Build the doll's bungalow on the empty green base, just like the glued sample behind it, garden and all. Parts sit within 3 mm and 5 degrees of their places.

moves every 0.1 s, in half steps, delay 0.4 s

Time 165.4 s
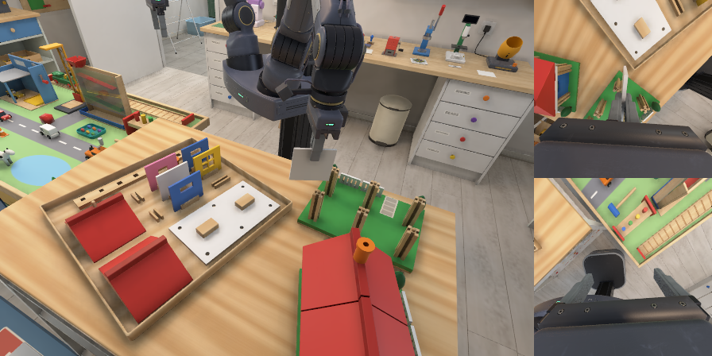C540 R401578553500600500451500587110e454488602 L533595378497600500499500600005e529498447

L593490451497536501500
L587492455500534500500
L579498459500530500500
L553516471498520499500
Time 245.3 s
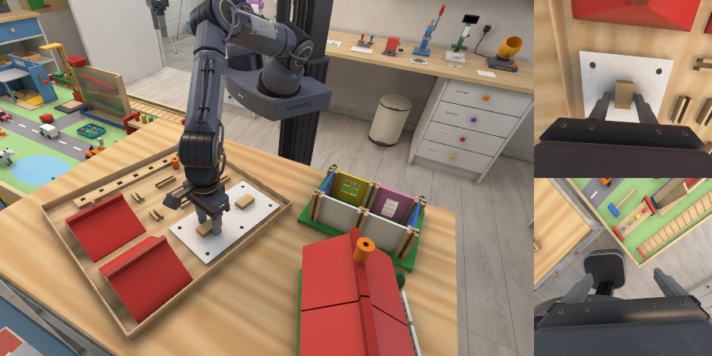C540 R401578553500600500451500587110e454489602 L470643367500600499426501567046e473540432

L502498501500500500470
hold
hold
hold
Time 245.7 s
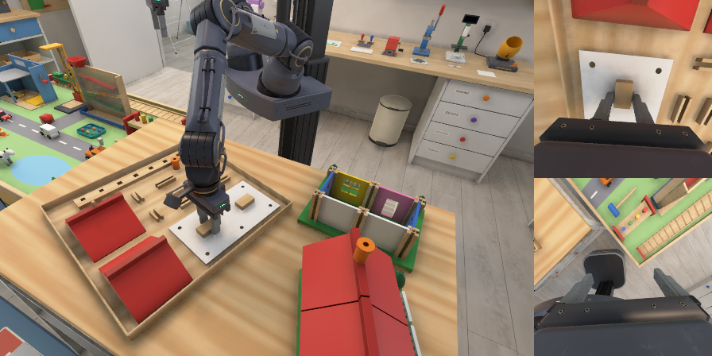C540 R401578553500600500451500587110e454489602 L470643367500600499426500567030e473540432

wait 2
L504478501
L508456503500504500500
L521432506500510500500
L537416509500516500500e519442518
L550406510500522500500
L557404512501526498500
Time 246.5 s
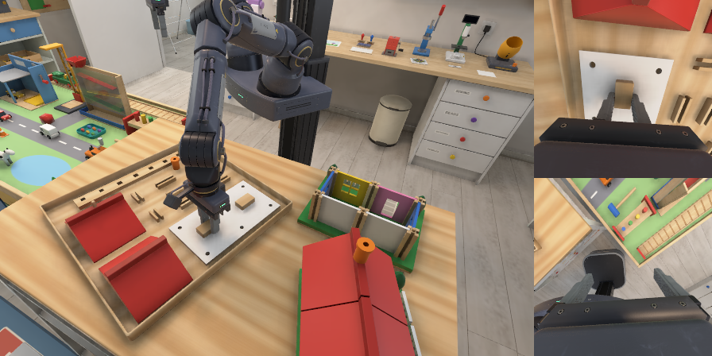C540 R401578553500600500451500587110e454489602 L470642367500600499426500567029e473539432

L565414513501530498500
L572428514503532499500
L578452514502534501500
L582476515500536500500e544468501
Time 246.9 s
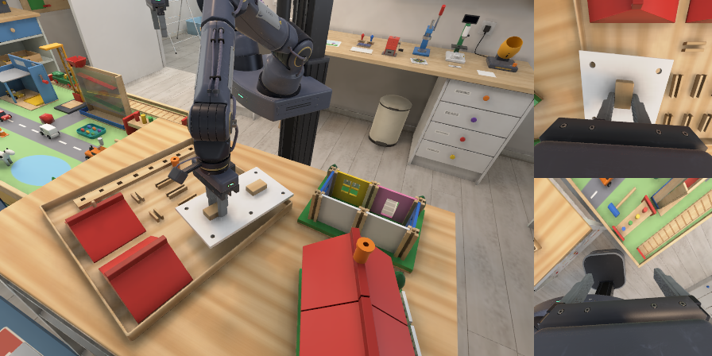C540 R401578553500600500451500587110e454489602 L477625368499600499434500575029e478526436

L587488517501538498500
L587488517501540498500
L586488516500538500500
L587488517500538500500
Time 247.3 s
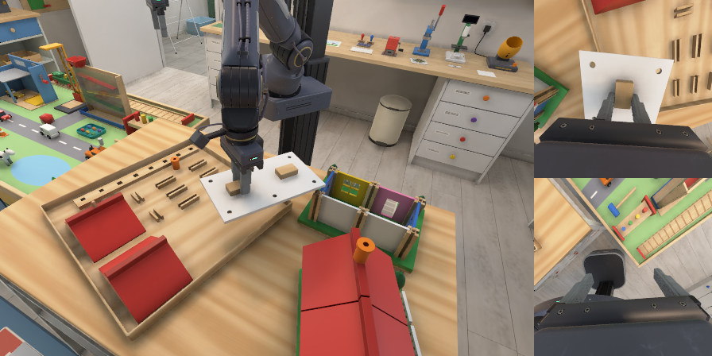C540 R401578553500600500451500587110e454489602 L492611371499600500454500589029e489514439

L586488516501538498500
L586488516499538497500
L584488516501538498500e540490502
L586486516501538498500e538492501
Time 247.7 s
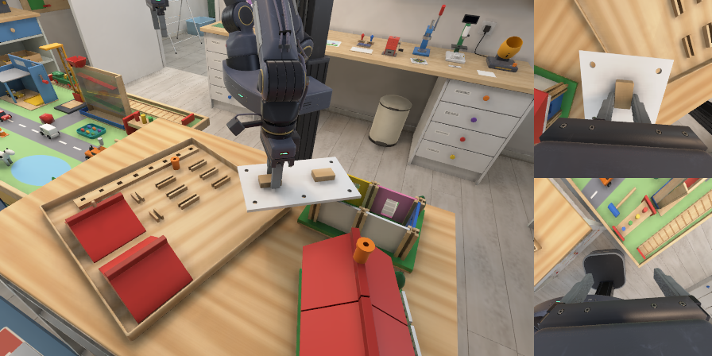C540 R401578553500600500451500587110e454488602 L511609374499600500482500598029e500508439

L586486516501538498500e542494501
L587488517498538499500e544494501
L582490515498536499500
L575494515501534498500
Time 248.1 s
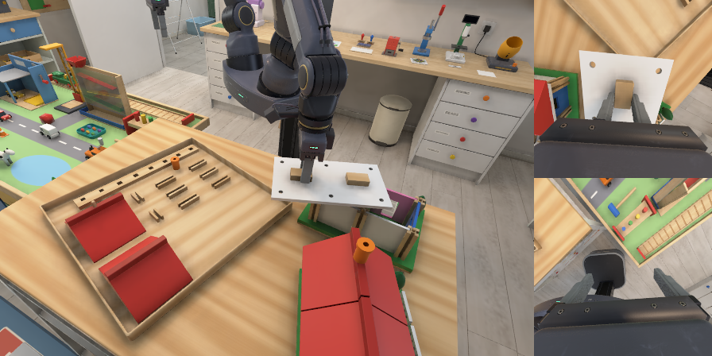C540 R401578553500600500451500587110e454488602 L529607377499600500510500599029e511504440

L556512510501526498500
L538532507499516497500
L519534505498508499500
L505524504
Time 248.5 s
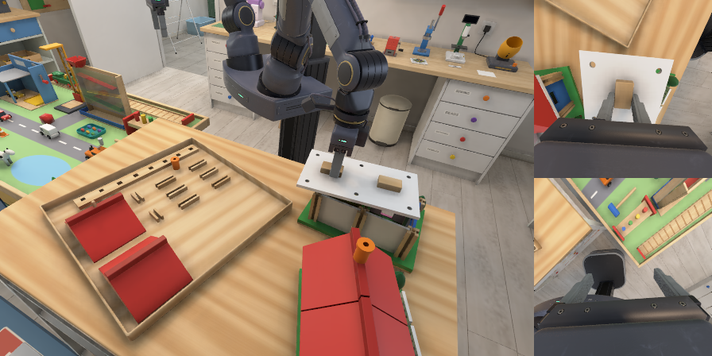C540 R401578553500600500451500587110e454489602 L547605380499600500537500593029e520503440

L501514503
hold
L501496503
hold
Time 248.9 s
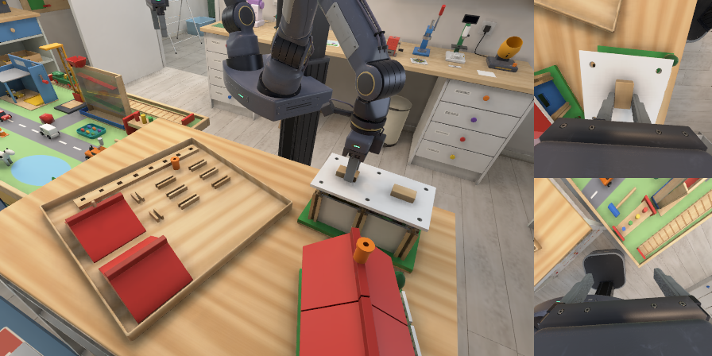C540 R401578553500600500451500587110e454489602 L555610382499600500550500587029e524506437

hold
hold
hold
hold
hold
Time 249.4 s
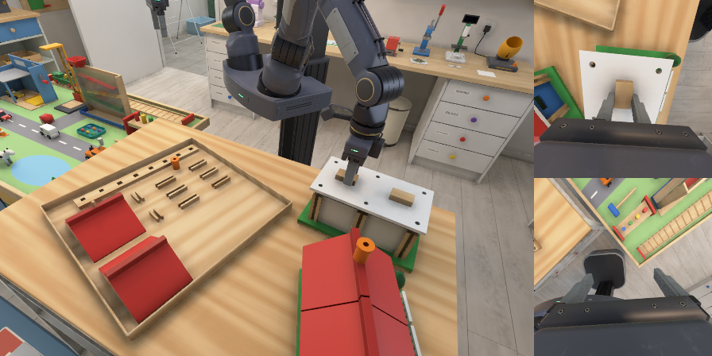C540 R401578553500600500451500587110e454489602 L555613382499600500550500587029e524507436

L502500501
L502504501
L502506501
L501506503
L501506503
L499506502
L499508502
L501510503
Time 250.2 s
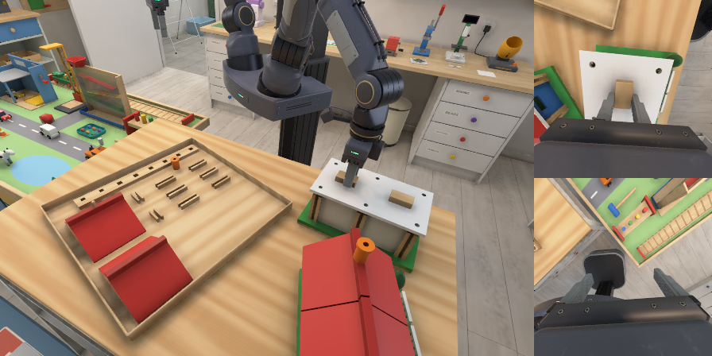C540 R401578553500600500451500587110e454489602 L556614381499600500550500587029e524508435

hold
hold
hold
L501500503500500500517
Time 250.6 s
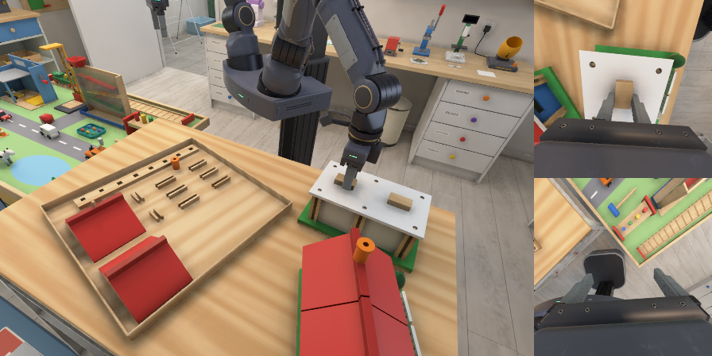C540 R401578553500600500451500587110e454489602 L555616381499600500550500587029e524509434

hold
hold
hold
hold
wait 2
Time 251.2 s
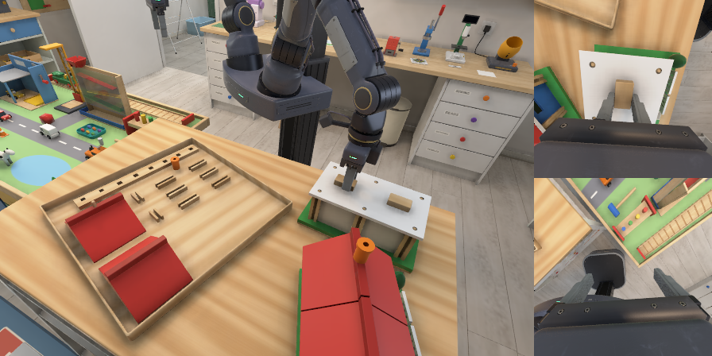C540 R401578553500600500451500587110e454489602 L555617381500600500550500587029e524509434

hold
L496480501500498500500
L486462497501496503500
L458462487502486505500
L430476476504476508500e468502499
L406488466503470510500
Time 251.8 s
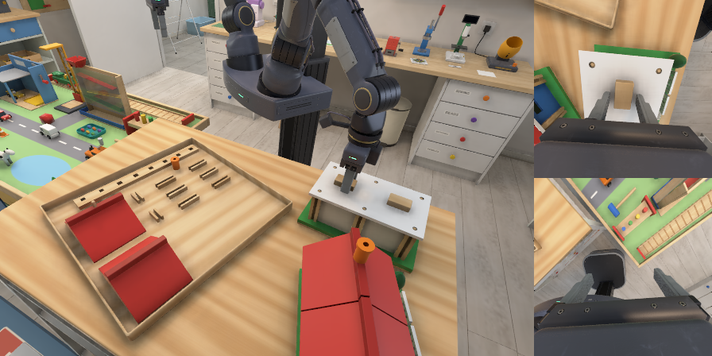C540 R401578553500600500451500587110e454489602 L555617382500600500550500587046e524509433

L397498462502466511500
L393502461500466513500
L391506460497466514500
L395506461497466514500e461518490
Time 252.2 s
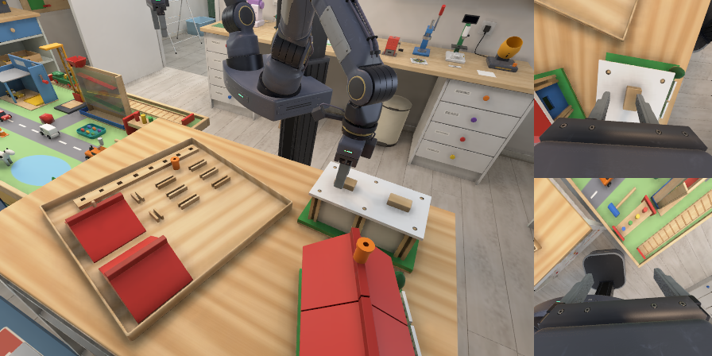C540 R401578553500600500451500587110e454489602 L547611378496600501541500591046e521507435

L394506459497464514500e457520490
L394506459495464513500e458520491
L392506458494464515500e460522492
L396504460495466513500
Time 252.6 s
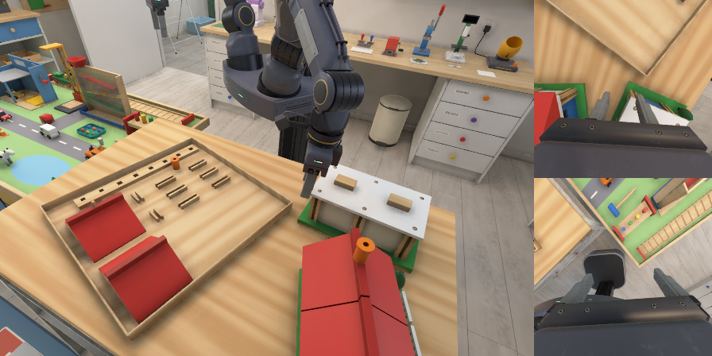C540 R401578553500600500451500587110e454489602 L524611370487599500517503598046e513510433

L394506459495466513500
L396506458495466513500
L394504457497466514500
L396504458497464514500
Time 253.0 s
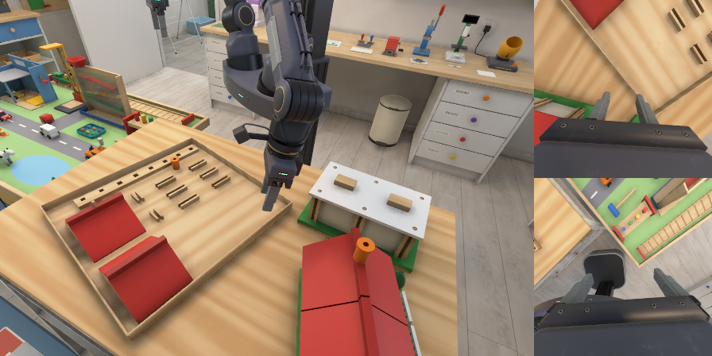C540 R401578553500600500451500587110e454488602 L501613360479597493491506599046e504515431

L396506460495464513500e448544496
L396506460495466513500e446550497
L396504458495466513500e450554497
L404502459495468513500e455558494
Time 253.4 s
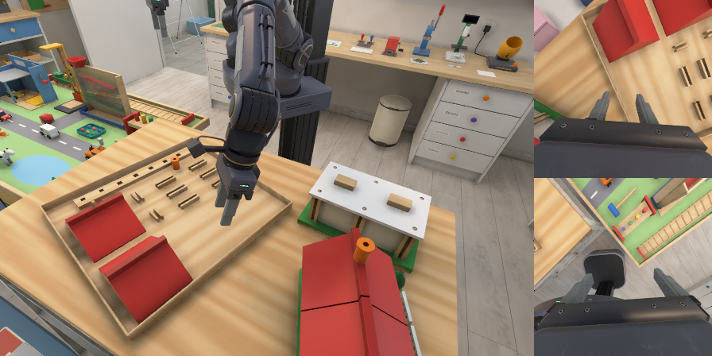C540 R401578553500600500451500587110e454489602 L478615351473595484465506594046e495522429

L411506463495470513500
L427514471496474511500
L450522480497482508500
L474524488499490504500
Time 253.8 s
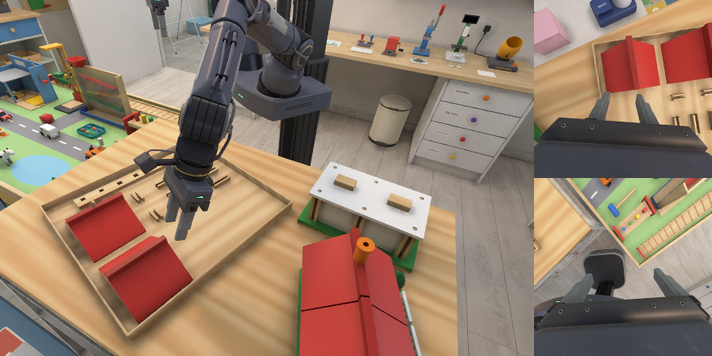C540 R401578553500600500451500587110e454489602 L456616341469592474442504581046e484532428

L493522495499496502500
L500512500
hold
hold
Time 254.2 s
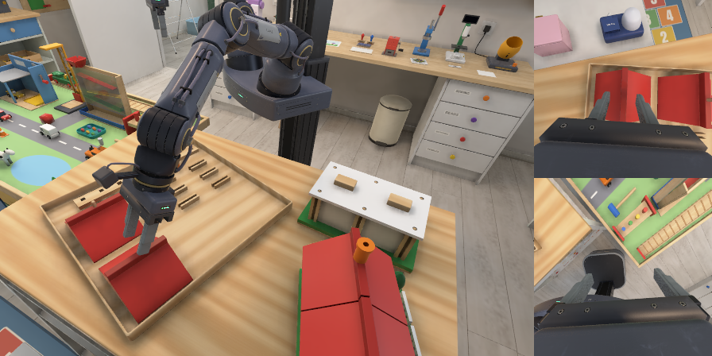C540 R401578553500600500451500587110e454488602 L440620335468589466428500569046e478544427

hold
hold
hold
hold
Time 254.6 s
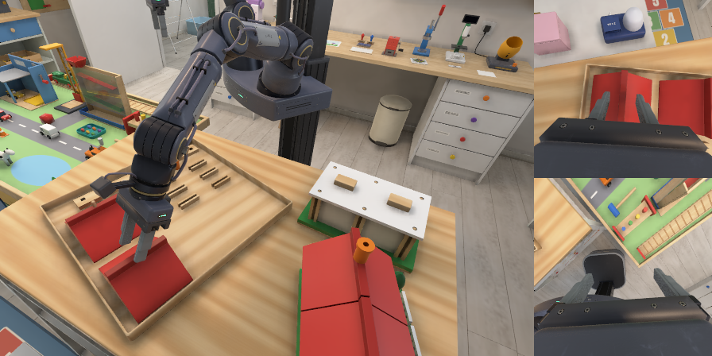C540 R401578553500600500451500587110e454488602 L438623334468588466427500568046e477547426

L501512503
L501526503
L501528503500498500500
L502520501
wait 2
L499496502
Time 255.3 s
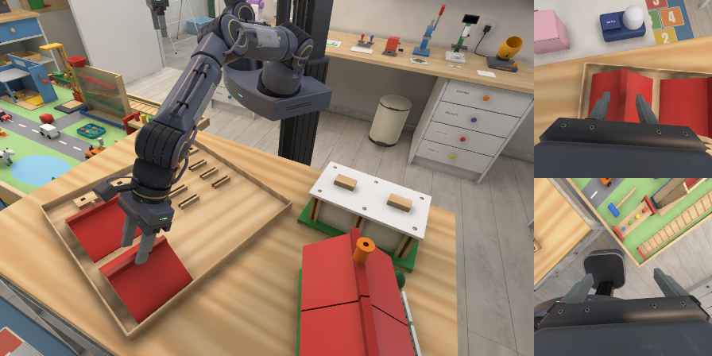C540 R401578553500600500451500587110e454488602 L438626334468588466427500568046e477549426

hold
L501498503500500500460
L501498503500500500460
L501498503498500499460
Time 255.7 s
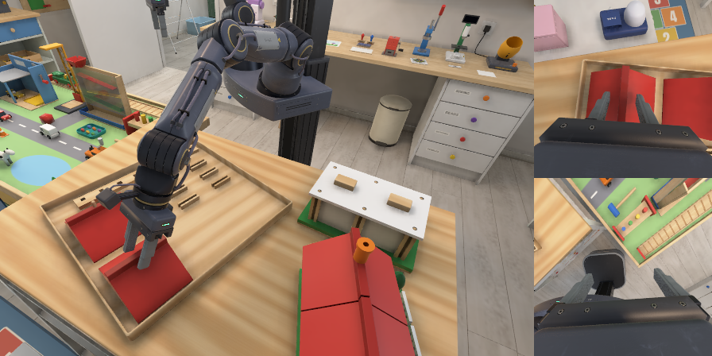C540 R401578553500600500451500587110e454488602 L438629334469588465426500567046e477551425

L502498501498500499460
L502496501499500502470
hold
L501498503500500500500
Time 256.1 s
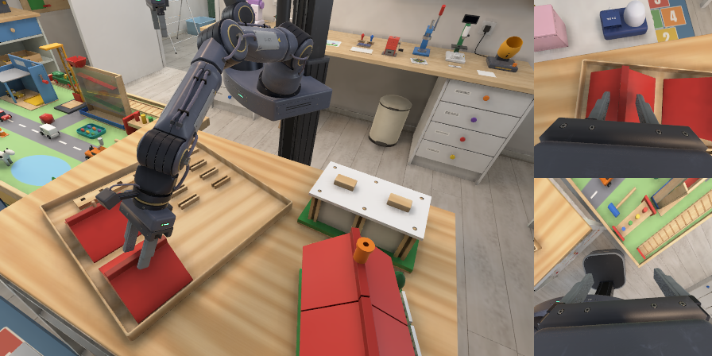C540 R401578553500600500451500587110e454488602 L438629334469588466426500567044e477551425

hold
hold
hold
hold
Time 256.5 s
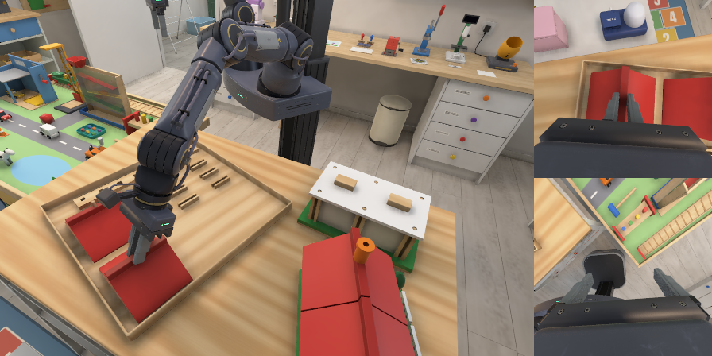C540 R401578553500600500451500587110e454488602 L438629334468588465426500567014e477550425

L501478503
L506458502500498500500
L526436505499490502500
L553426511499482502500
L579430518500474500500e502420535
L595440520500466500500
L605448521500462500500
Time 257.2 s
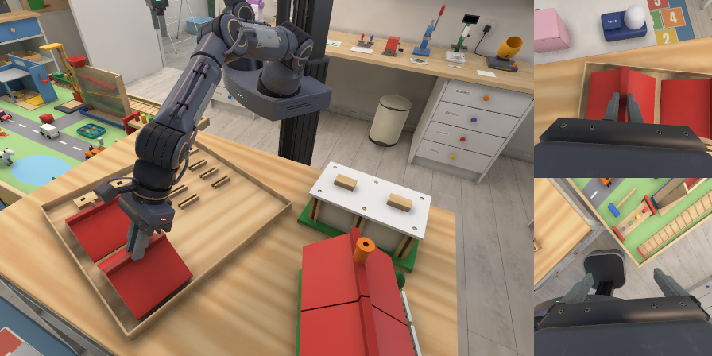C540 R401578553500600500451500587110e454488602 L439624334469588465425500566013e477548426

L607448522500464500500
L607448522500464500500
L607448522500462500500
L605450521501462498500e506462530
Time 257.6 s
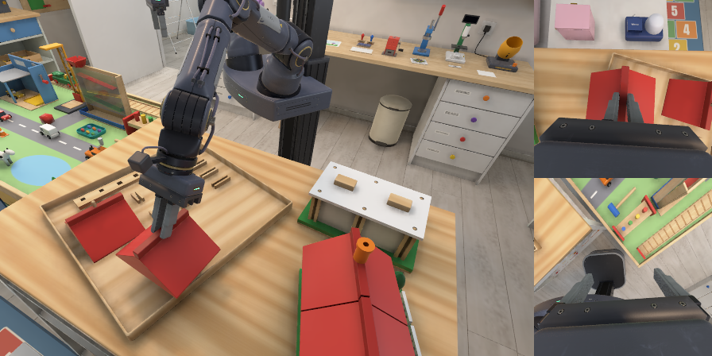C540 R401578553500600500451500587110e454489602 L456611337476588459413500549013e478532433

L602450523500464500500e503468527
L604448523498464499500e507468526
L606448524498462499500
L609452523500462500500
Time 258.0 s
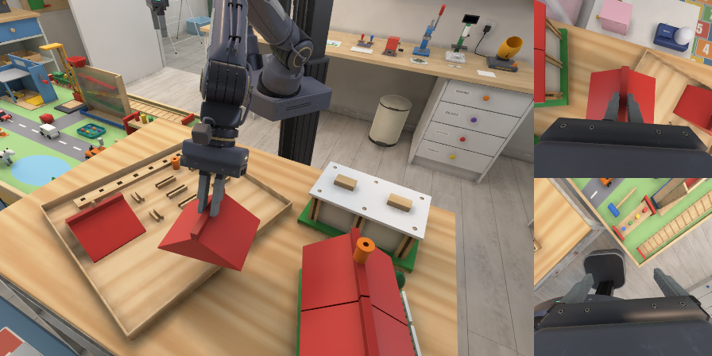C540 R401578553500600500451500587110e454489602 L479601342488588454403499524013e483518439

L609456523500462500500
L608460525501462498500
L610462525500462500500e506494502
L610466525500462500500
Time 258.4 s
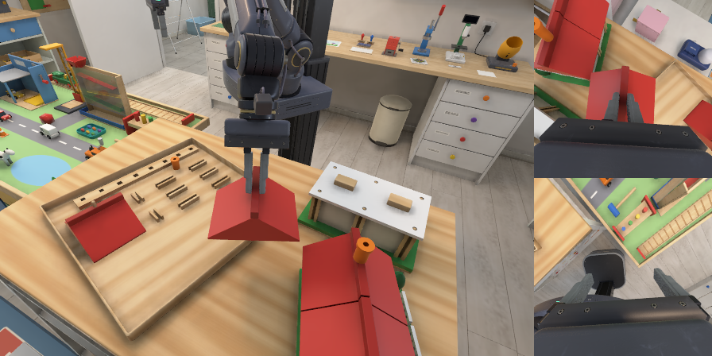C540 R401578553500600500451500587110e454489602 L501591347501588453400500496013e484511445

L612468526498462499500
L609472527498462499500
L611474528500460500500
L609486527500460500500e513518471
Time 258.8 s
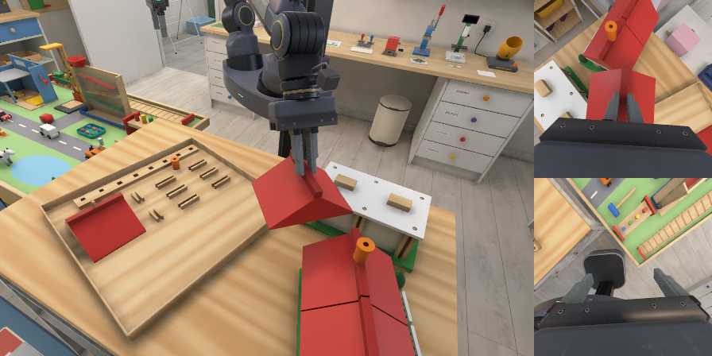C540 R401578553500600500451500587110e454488602 L525583351514588456405500469013e487508447

L607502527501462498500
L609516527501462498500
L609522529500462500500
L604526530498464499500
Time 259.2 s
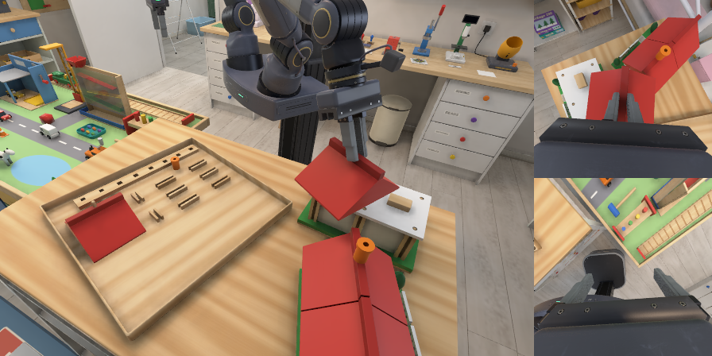C540 R401578553500600500451500587110e454488602 L548578357527588462418499442013e491508444

L589528524498468499500e528536457
L561536518500478500500e520536463
L534542512500488500500
L514538507
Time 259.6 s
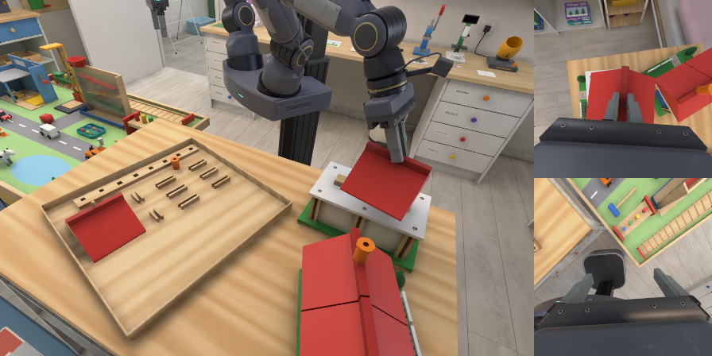C540 R401578553500600500451500587110e454489602 L571583362537588471438500422013e496513436

L504528506500498500500
L501512504
hold
hold
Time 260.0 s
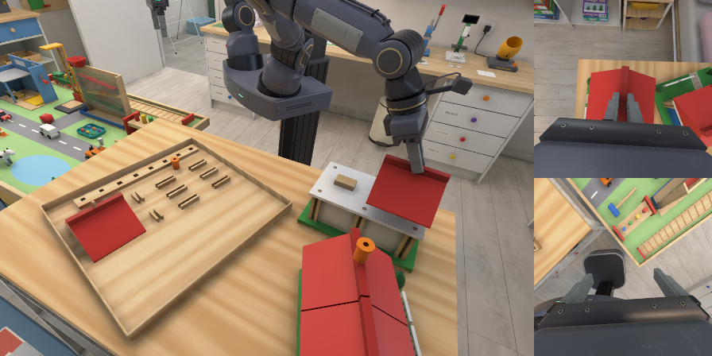C540 R401578553500600500451500587110e454489602 L583591365540588476450500414013e501520428

hold
hold
hold
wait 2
L501498503498500499500
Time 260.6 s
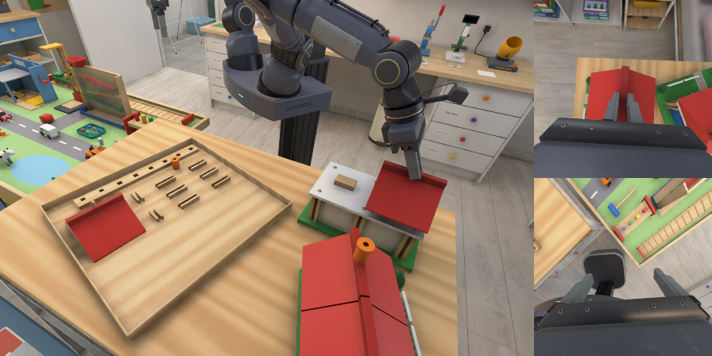C540 R401578553500600500451500587110e454489602 L583594365541588477450500413013e501522427

L501502503
L499504504
L499506504
L499506502
L501506503
L501508503
L501510504
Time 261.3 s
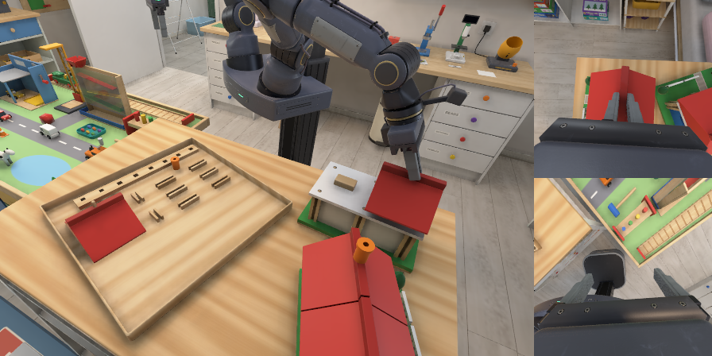C540 R401578553500600500451500587110e454489602 L583596365541588476450500413013e501522427

L501514504
L501514504
L501508503
hold
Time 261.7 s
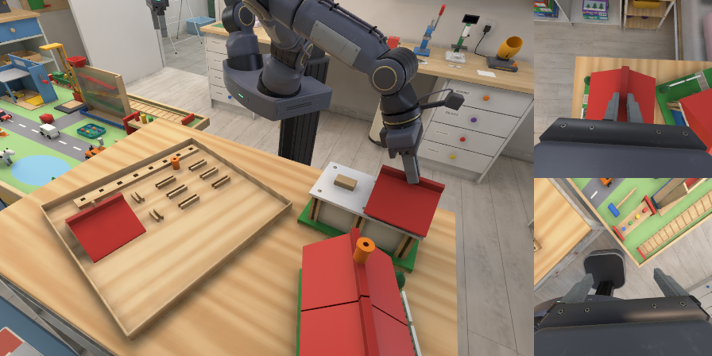C540 R401578553500600500451500587110e454489602 L583598365541588476450500413013e501523426

hold
L501500503500500500510
hold
hold
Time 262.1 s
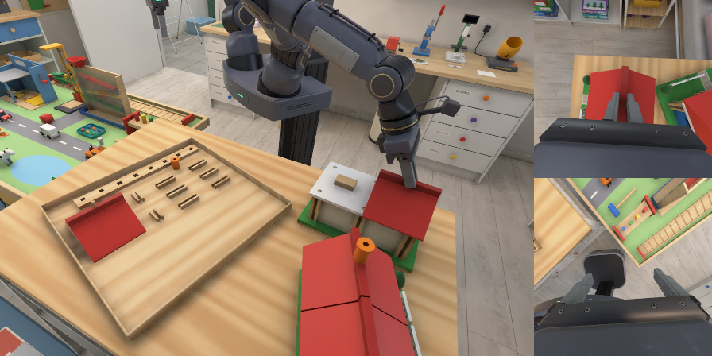C540 R401578553500600500451500587110e454488602 L583601365541588476450500413014e501524425

hold
hold
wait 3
L499480502
L491462501500502500500
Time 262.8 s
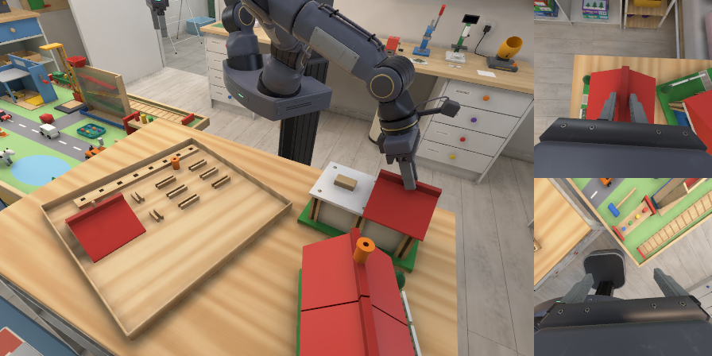C540 R401578553500600500451500587110e454489602 L583601366541588476450500413024e501524425

L465456502500510500500
L435464502500520500500e463468538
L410478501500526500500
L396496500500530500500
L391506501500532500500
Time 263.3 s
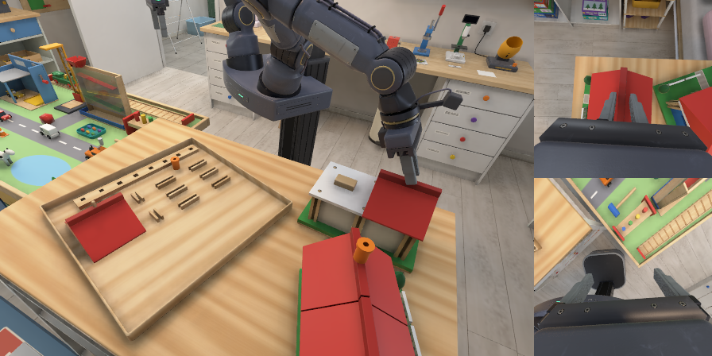C540 R401578553500600500451500587110e454489602 L582596365541588476449500414024e501522427

L390510502500532500500
L391512501500532500500
L389514500500532500500e466486541
L389512502500532500500e467490539
